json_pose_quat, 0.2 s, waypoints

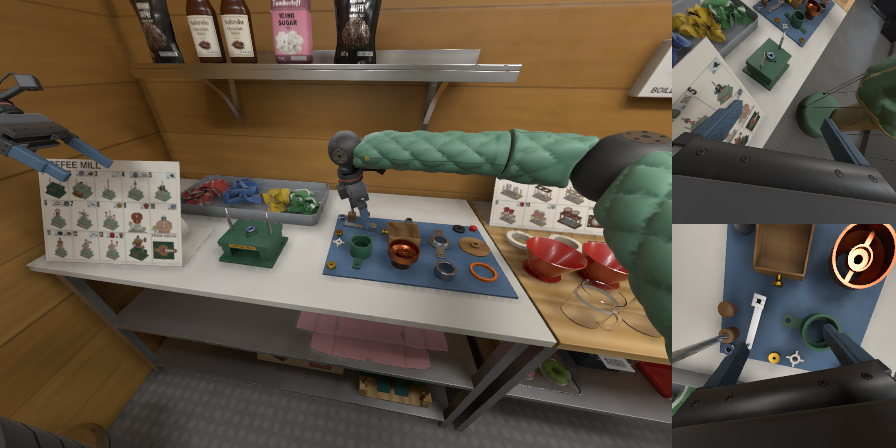R 732 81 112, 11 -22 -97, -89 -46 0, 104. L 470 635 312, 19 -67 -72, -89 -42 15, 110. Camera 145 26 486, 80 18 -58, 22 -98 0
{"right": {"position": [0.732, 0.081, 0.112], "rotation": [0.065, 0.847, -0.516, 0.107], "gripper": 0.104}, "left": {"position": [0.470, 0.635, 0.312], "rotation": [0.257, 0.798, -0.474, 0.270], "gripper": 0.110}}

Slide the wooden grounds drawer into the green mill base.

{"right": {"position": [0.747, 0.037, 0.099], "rotation": [0.086, 0.801, -0.581, 0.119]}}
